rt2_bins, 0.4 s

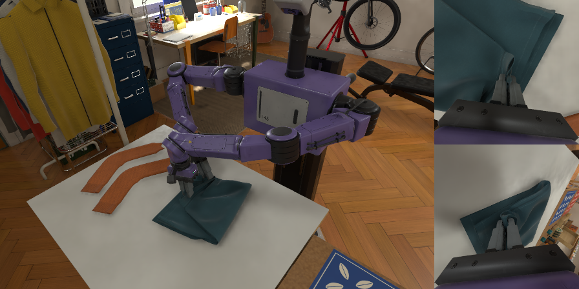R 376 -151 836, 15 63 -76, -29 77 57, 11. L 482 -153 836, 3 12 -99, 29 -95 -11, 9. Base. Camera 904 400 1567, -58 -54 -60, -65 76 -5

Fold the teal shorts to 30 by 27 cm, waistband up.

0 127 125 130 95 133 130 152 131 126 128 114 130 128 163 128 128 128
